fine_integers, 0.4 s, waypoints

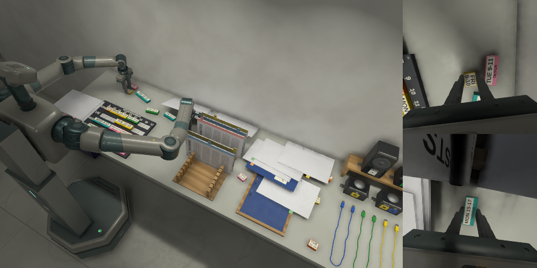R 597 -525 24, 0 0 -100, -100 -1 0, 35. L 734 61 23, 0 1 -100, 100 3 0, 35. Base. Camera -362 -1117 1387, 56 29 -77, 48 -88 2
59658,-52494,2369,-22357,22060,50,3490,73380,6132,2332,-21878,-22493,-66,3490,0,0,0

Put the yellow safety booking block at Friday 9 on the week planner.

59704,-52492,8059,-22401,21993,32,2493,71831,6090,7412,-21895,-22505,-62,0,-36,-63,-4
